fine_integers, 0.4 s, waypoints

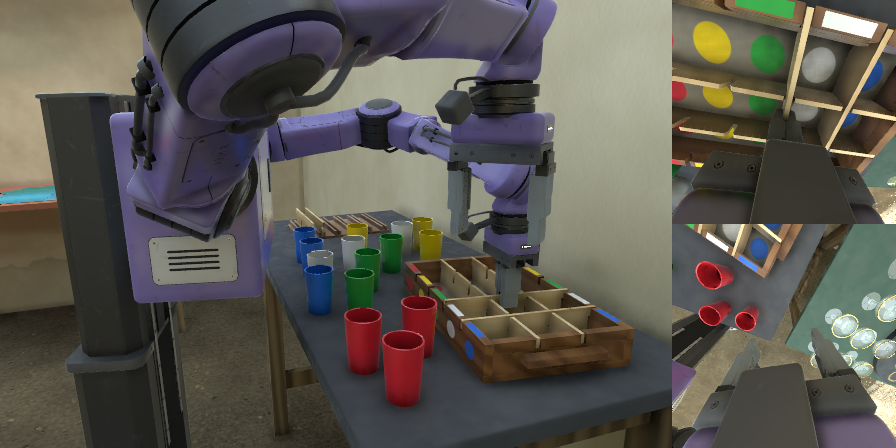R 398 -263 249, 0 0 -100, 74 -67 0, 75. L 528 -23 55, 1 0 -100, 9 -100 0, 4. Base. Camera 183 -761 384, 7 97 -24, 100 -8 -3
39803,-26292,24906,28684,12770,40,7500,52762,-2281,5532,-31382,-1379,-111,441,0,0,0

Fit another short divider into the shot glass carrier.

39953,-26307,24835,28691,12773,18,7500,52925,-2320,4493,-31381,-1334,-27,0,-5,-2,2
